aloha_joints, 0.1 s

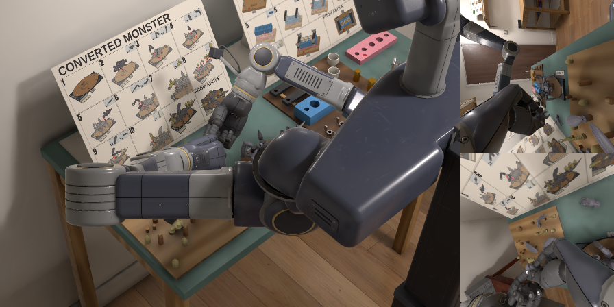R joints 12 34 -35 71 67 -85 75, 479 57 138, -41 91 -12, 41 7 -91, 0, tips 15 36 125, 16 59 125, 7 43 75, -10 40 66, -21 39 59. L joints 47 89 -131 95 12 28 -6, 461 68 125, 61 -47 -64, 57 82 -6, 1, tips 15 -34 125, 16 -56 126, 6 -44 67, -10 -41 60, -21 -40 55. Torso joints 651. Base. Camera -402 787 1345, 50 -46 -73, -66 -75 1
[0.822, 1.553, -2.292, 1.655, 0.217, 0.483, -0.112, 0.01, 0.015, -0.034, 0.125, 0.016, -0.056, 0.126, 0.006, -0.044, 0.067, -0.010, -0.041, 0.060, -0.021, -0.040, 0.055, 0.215, 0.599, -0.609, 1.232, 1.172, -1.477, 1.317, 0.00, 0.015, 0.036, 0.125, 0.016, 0.059, 0.125, 0.007, 0.043, 0.075, -0.010, 0.040, 0.066, -0.021, 0.039, 0.059, 0.651, 0.000, 0.000, 0.000]

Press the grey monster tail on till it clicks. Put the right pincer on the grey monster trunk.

[0.821, 1.553, -2.292, 1.655, 0.217, 0.483, -0.112, 0.00, 0.015, -0.042, 0.123, 0.017, -0.048, 0.124, 0.006, -0.044, 0.067, -0.010, -0.041, 0.060, -0.021, -0.041, 0.054, 0.214, 0.599, -0.609, 1.232, 1.172, -1.477, 1.317, 0.01, 0.015, 0.042, 0.123, 0.017, 0.055, 0.124, 0.007, 0.043, 0.072, -0.010, 0.040, 0.064, -0.021, 0.039, 0.057, 0.651, 0.000, 0.000, 0.000]
